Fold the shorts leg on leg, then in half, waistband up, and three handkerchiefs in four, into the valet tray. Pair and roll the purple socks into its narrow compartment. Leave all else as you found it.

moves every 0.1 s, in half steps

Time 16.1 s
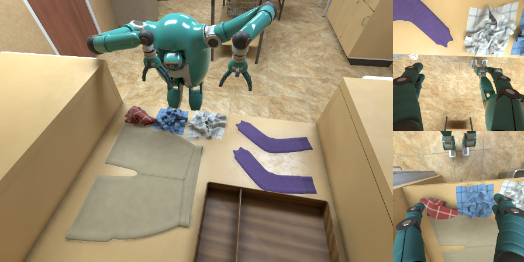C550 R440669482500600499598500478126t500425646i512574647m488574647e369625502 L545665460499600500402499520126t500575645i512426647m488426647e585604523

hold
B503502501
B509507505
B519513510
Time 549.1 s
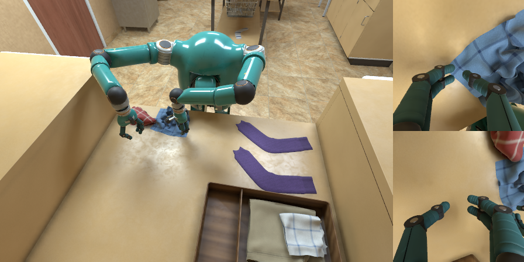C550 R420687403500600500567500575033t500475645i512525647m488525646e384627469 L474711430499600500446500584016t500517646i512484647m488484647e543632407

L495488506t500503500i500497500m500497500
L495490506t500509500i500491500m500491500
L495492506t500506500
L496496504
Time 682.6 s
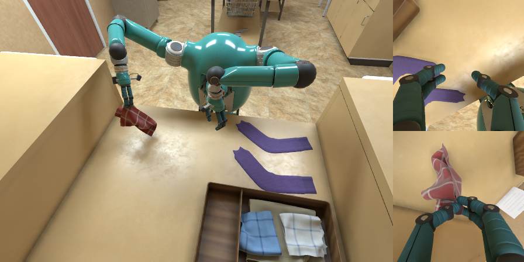C550 R414662427502586450553456427000t500496642i512505645m488507645e397614530 L515674407499600491438506579049t500534645i512467647m488467647e591611404

hold
hold
hold
hold
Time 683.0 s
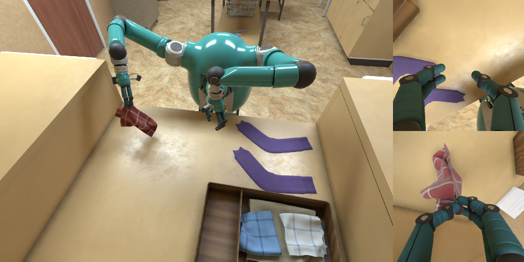C550 R414662427502586450553456427000t500496642i512505645m488507645e397614530 L515674407499600492438506579049t500534645i512467647m488467647e591611404

hold
hold
hold
hold
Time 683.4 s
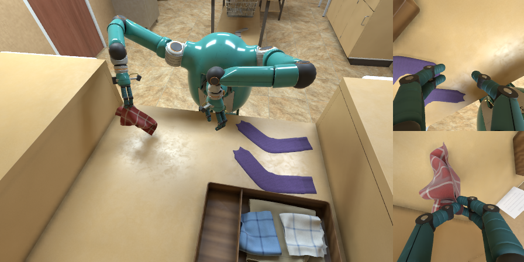C550 R414662427502586450553456427000t500496642i512505645m488507645e397614530 L515674407499600492438506579049t500534645i512467647m488467647e591611404

hold
hold
hold
hold
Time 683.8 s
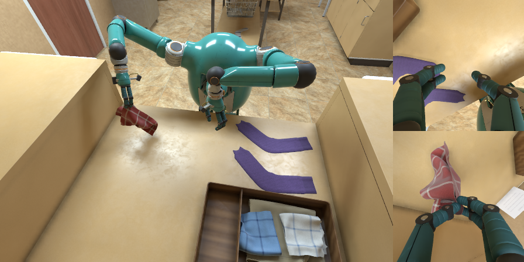C550 R414662427502586450553456427000t500496642i512505645m488507645e397614530 L515674407499600492438506579049t500534645i512467647m488467647e591611404

hold
hold
hold
hold
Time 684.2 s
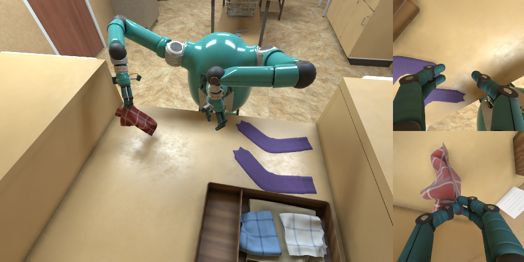C550 R414662427502586450553456427000t500496642i512505645m488507645e397614530 L515674407499600492438506579049t500534645i512467647m488467647e591611404

hold
hold
hold
hold
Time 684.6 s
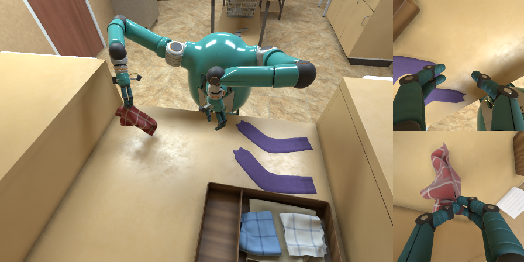C550 R414662427502586450553456427000t500496642i512505645m488507645e397614530 L515674407499600492438506579049t500534645i512467647m488467647e591611404

hold
hold
hold
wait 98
R505490491 L498500499495504509500
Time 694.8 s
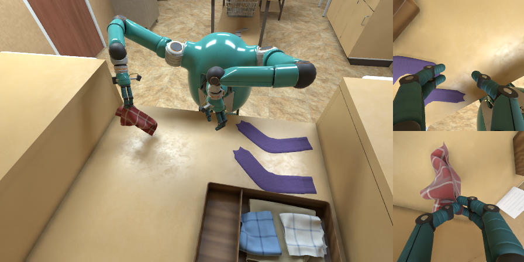C550 R414662427502586450553456427000t500496642i512505645m488508645e397614530 L515674407499600492438506579049t500534645i512467647m488467647e591611404

R510480485 L497500496490510520500t500499500i500501500m500501500
R513476480 L498500495490512524500
R514474478 L496500496489512526500
R514474476 L491500495488514528500t500496499i500503499m500503499
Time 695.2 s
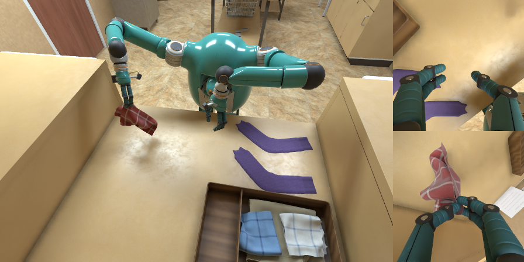C550 R417657423502587450553456427000t500496642i512505645m488508645e395614524 L514674406479596484445502583047t500533645i512468647m488468647e599613404

R515474474 L489502495486514529500t500499500i500501500m500501500
R515472474 L490502493486514529500t500497500i500503500m500503500
R516472472 L488502494487514529500t500500501i500500501m500500501
R517472471 L485502495486516531500t500497500i500503500m500503500
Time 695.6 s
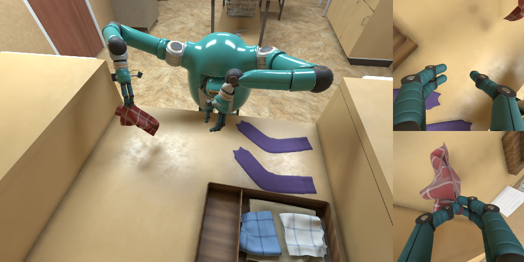C550 R420651417503587450553456427000t500496642i512505645m488507645e393615516 L510675405457588478454499589043t500530645i512470647m488470647e609618405

R519474471 L483502494485516533500t500499500i500501500m500501500
R519474471 L483502494485516533500t500501500
R520474470 L481504493486516531500t500501500
R523474469500508500500 L479504492485514533500
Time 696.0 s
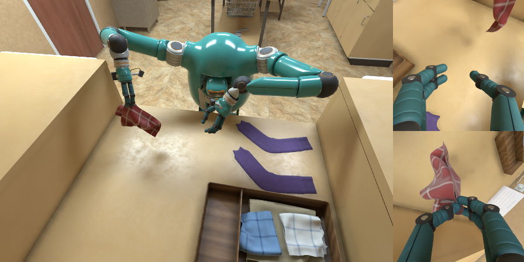C550 R425645410502586450553456427000t500496642i512505645m488507645e391616505 L506675403435572476465500594042t500530645i512471647m488471647e617626407

R523474469500516500500 L478506491489512535500m500501500
R523476469499520502500 L475506492491510536500t500496499i500503499m500503499e524552506
R524476470499520502500 L471508492491510536500t500498500i500502500m500501500
R524478470500522500500 L466508492491510536500t500497500i500503500m500503500
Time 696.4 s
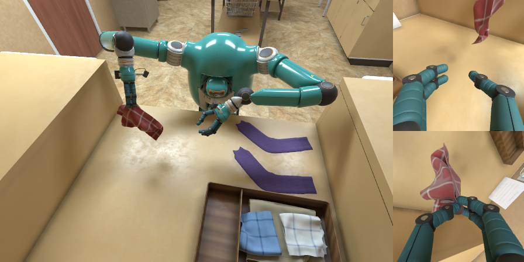C550 R430640404495586450542456420000t500496642i512505645m488507645e392617492 L499676402417551478473498596038t500528645i512473646m488473646e622638408

R524478470500522500500 L464508491492510534500t500501500i500499500m500499500
R524480470500520500500 L463508493492510534500t500500501i500500501m500501500
R524480470500520500500 L462510494490510533500t500499500i500501500
R524482470500520500500 L462510494491508531500t500499500i500501500e485610512
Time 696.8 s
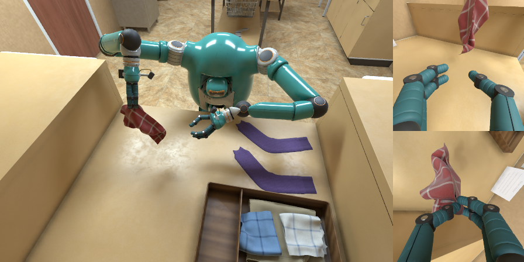C550 R435635397487587452528456415000t500496642i512505645m488507645e396615478 L491677400406528482481499598037t500527645i512473647m488473646e622656408

R523484472499518502500e525484450 L463510493494508530500e479610519
R521486472499518502500 L463510493494508529500e476600521
R519484476500516500500 L465508494494508526500e471582521
R512492486 L479506498495504515500
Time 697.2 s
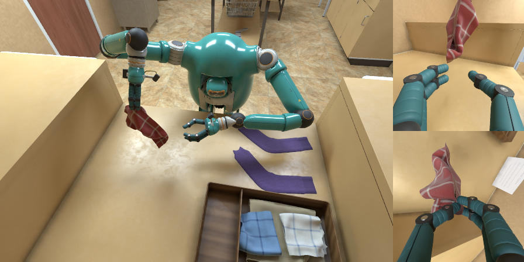C550 R439632392481587454518457412000t500496642i512505645m488507645e402612468 L483678399401508486486500599036t500527645i512474646m488474646e616676412

hold
hold
L500500500
hold
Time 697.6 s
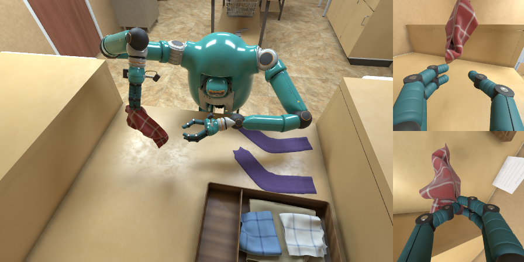C550 R439632392481587454518457412000t500496642i512505645m488507645e402612467 L483678399401507486486500599036t500527645i512474646m488474646e616679413

hold
hold
hold
hold
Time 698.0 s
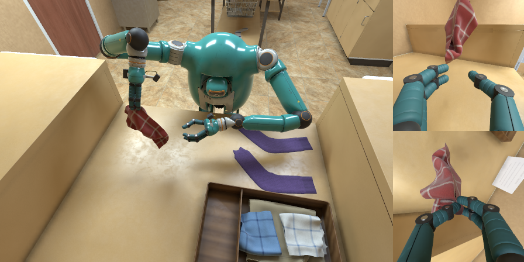C550 R439632392481587454518457412000t500496642i512505645m488507645e402612467 L483678399401507486486500599036t500527645i512474646m488474646e616679413

hold
hold
hold
hold
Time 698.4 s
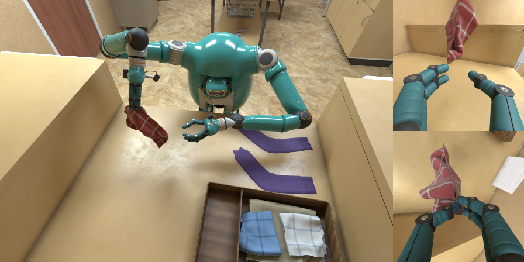C550 R439632392481587454518457412000t500496642i512505645m488507645e402612467 L483678399401507486486500599036t500527645i512474646m488474646e616679413

hold
hold
hold
hold
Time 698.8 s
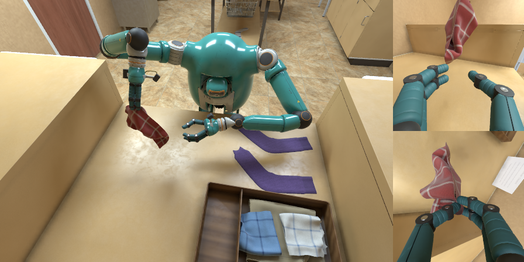C550 R439632392481587454518457412000t500496642i512505645m488507645e402612467 L483678399401507486486500599036t500527645i512474646m488474646e616679413

hold
hold
hold
hold
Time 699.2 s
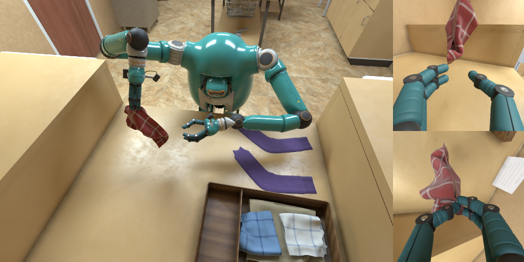C550 R439632392481587454518457412000t500496642i512505645m488507645e402612467 L483678399401507486486500599036t500527645i512474646m488474646e616679413

hold
hold
hold
hold
hold
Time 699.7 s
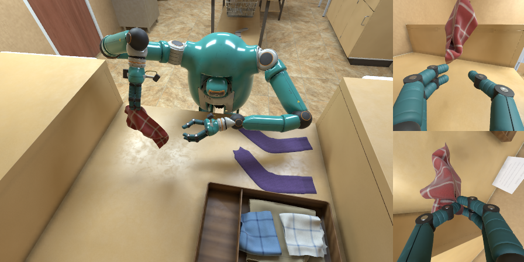C550 R439632392481587454518457412000t500496642i512505645m488507645e402612467 L483678399401507486486500599036t500527645i512474646m488474646e616679413

hold
hold
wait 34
L496502487490506502500
L492502471481512502500
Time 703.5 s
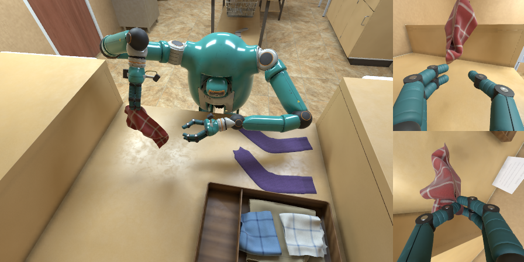C550 R439632392481587454518457412000t500496642i512505645m488507645e402612467 L483678398401506488488503599036t500527645i512474646m488474646e615677412

L492502462477514502500
L492502462475514501500
L490502466470516501500e478432469
L489502468470516501500e471426469
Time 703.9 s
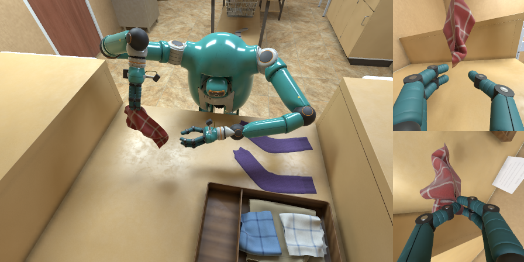C550 R439632392481587454518457412000t500496642i512505645m488507645e402612467 L481678391400504498499522598036t500527645i512474646m488474646e612665406

L490502466470516501500
L489502472469518500500
L488506476469518500500e456448480
L487504478469518500500e453452483
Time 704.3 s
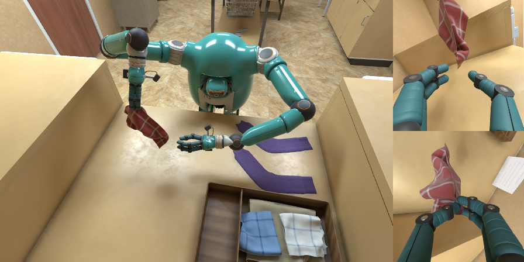C550 R439632392481587454518457412000t500496642i512505645m488507645e402612467 L479679385401504509510543590036t500527645i512474646m488474646e604652401

L487504482468518502500e453460487
L487506487468518502500e452468489
L486506488469518500500e451472491
L484506492469518500500e452476493
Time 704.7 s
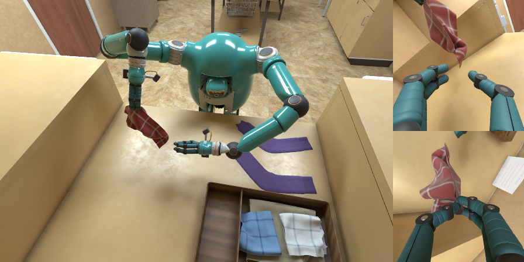C550 R439632392481587454518457412000t500496642i512505645m488507645e402612467 L476681382403507522521563575036t500527645i512474646m488474646e594644398

L483504494470518501500e451476495
L483506498472516502500e453480496
L479504503479512501500e456482498
L472502506485508499500e459486502
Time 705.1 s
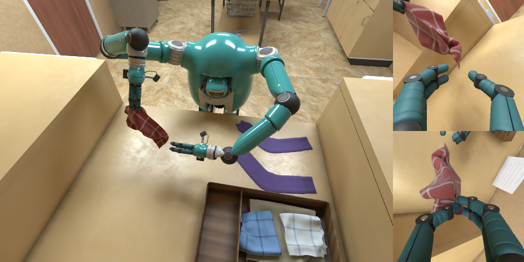C550 R439632392481587454518457412000t500496642i512505645m488507645e402612467 L472682381406511531528577558036t500527645i512474646m488474646e584640398

L461504511e459496502
L453506517497500501500e461506502
L467508512e475508501
L487500503e493502501
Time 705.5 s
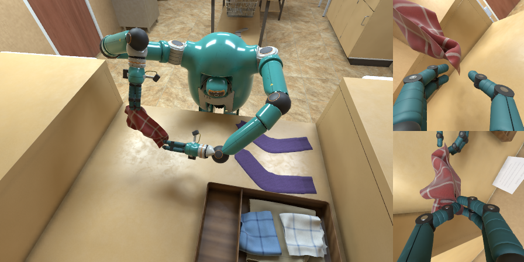C550 R439632392481587454518457412000t500496642i512505645m488507645e402612467 L464683384406512532529579554036t500527645i512474646m488474646e576640398

Le501500498
hold
hold
hold
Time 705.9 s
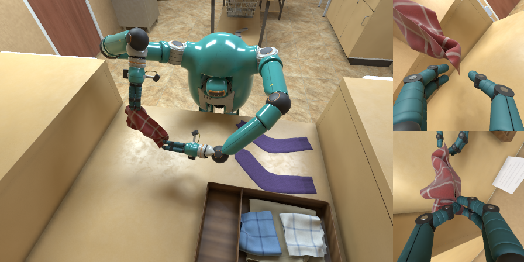C550 R439632392481587454518457412000t500496642i512505645m488507645e402612467 L464683384406512532529579555036t500527645i512474646m488474646e576640398

hold
hold
hold
hold
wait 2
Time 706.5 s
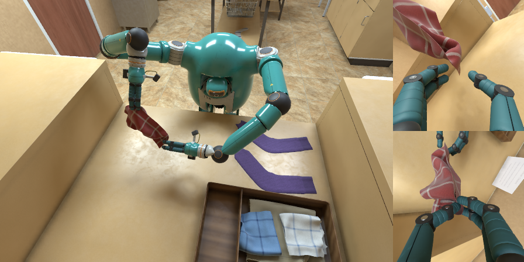C550 R439632392481587454518457412000t500496642i512505645m488507645e402612467 L464683384406512532529579555036t500527645i512474646m488474646e576640398

hold
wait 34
L492500503
L484502505t500496499i500503499m500503499
L478502509t500498500i500502500m500502500
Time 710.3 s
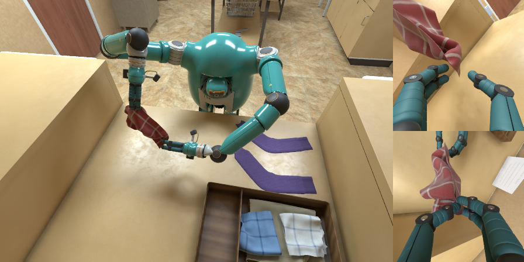C550 R439632392481587454518457412000t500496642i512505645m488507645e402612467 L462683384406512532529579555035t500526645i512474646m488474646e575641398

L476502508t500495499i500504499m500504499
L474502507t500499501i500502501m500502501
L477502506t500496499i500503499m500503499
L478504507t500500501i500501501m500501501
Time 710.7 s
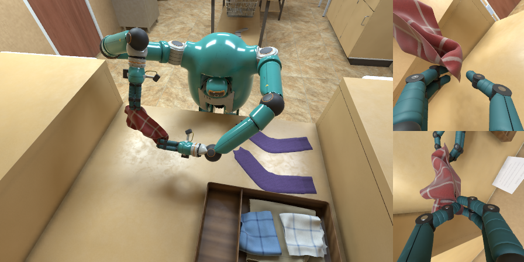C550 R439632392481587454518457412000t500496642i512505645m488507645e402612467 L456683386406512532529579555027t500522645i512478646m488478646e571642399

L481502506t500496499i500503499m500503499
L488502505t500501501i500499501m500499501
Li500500501m500500501
Li500499501m500499501
Lt500498500i500503500m500503500
Lt500495499i500504499m500504499
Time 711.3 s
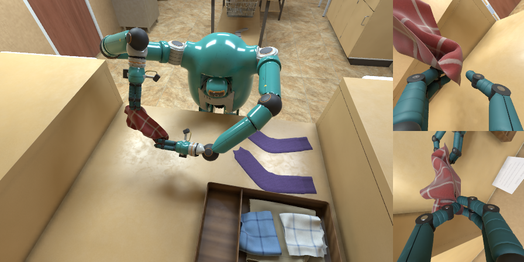C550 R439632392481587454518457412000t500496642i512505645m488507645e402612467 L454684387406512532529579555027t500522646i512478647m488478647e569642399

Lt500498500i500503500m500503500
Lt500495499i500504499m500504499
Lt500498500i500503500m500503500
Lt500496499i500503499m500503499
Lt500500501i500501500m500501500
Lt500496499i500503499m500503499
Lt500498501i500502501m500502501
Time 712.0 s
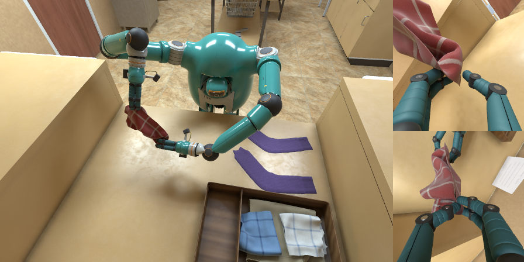C550 R439632392481587454518457412000t500496642i512505645m488507645e402612467 L455684387406512532529579555013t500515645i512485646m488485646e569642399

Lt500497499i500502500m500502500
Lt500490496i500508498m500508498
Lt500498499i500502499m500502499
Lt500494498i500505498m500505498
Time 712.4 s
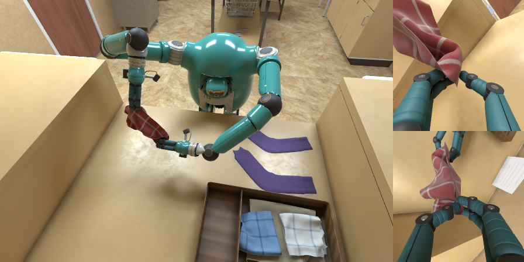C550 R439632392481587454518457412000t500496642i512505645m488507645e402612467 L455684387406512532529579555002t500509643i512489645m488489645e569642399

Lt500505502i500498501m500498501
Lt500496499i500504499m500504499
Lt500502503i500499502m500499502
Lt500497500i500502500m500502500
Lt500490495i500508497m500508497
Lt500499500i500501500m500501500
Lt500495498i500504499m500504499
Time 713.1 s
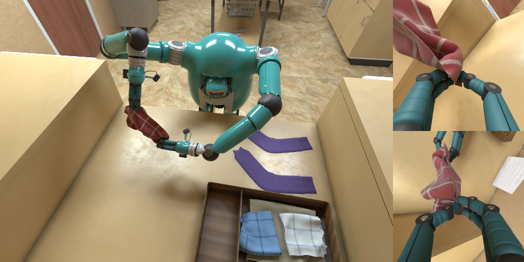C550 R439632392481587454518457412000t500496642i512505645m488507645e402612467 L455684387406512532529579555000t500505643i512493645m488493645e569642399

Lt500488494i500509496m500510496
Lt500483490i500514493m500514493
Lt500483491
Li500513494
hold
Lm500514494
hold
hold
Li500514494
hold
Lt500484491
Lm500515493
hold
hold
Li500514493
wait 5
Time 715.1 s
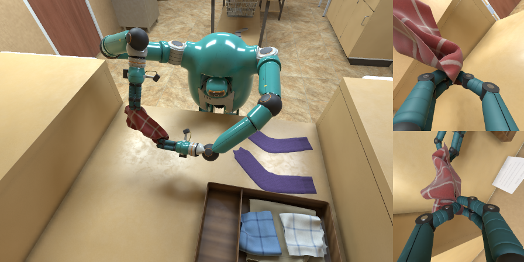C550 R439632392481587454518457412000t500496642i512505645m488507645e402612467 L455684387406512532529579555000t500503643i512495645m488494645e569642399

R496500503 L510488498500492491500
R491500504 L521478499501484485500
R489500508 L527470500501480480500
R489504508 L529472501500478478500
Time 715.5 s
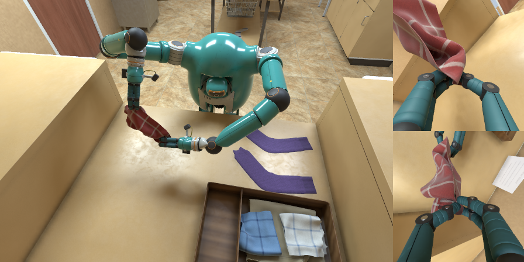C550 R438632393481587454518457412000t500496642i512505645m488507645e401613468 L458680387405521523530576558000t500503643i512495645m488494645e576634398

R487502507 L527466500498476477500
R487502507 L529466501500476478500
R489502508 L528464503501476476500
R492502507 L528464503499474475500
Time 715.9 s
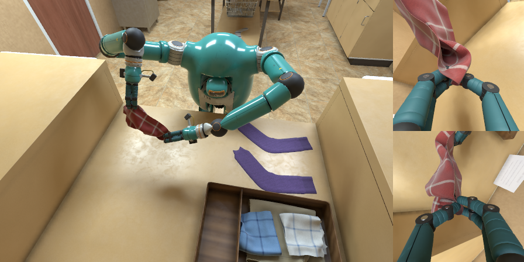C550 R435633394481587454518457412000t500496642i512505645m488507645e400613471 L464675386407535508532571563000t500503643i512495645m488494645e583618401

R491502509500502500500 L525462504499474475500
R491504509 L524462506500474473500
R489504508498506495500 L521460506500472473500
R489504508497510492500 L521460506500472473500
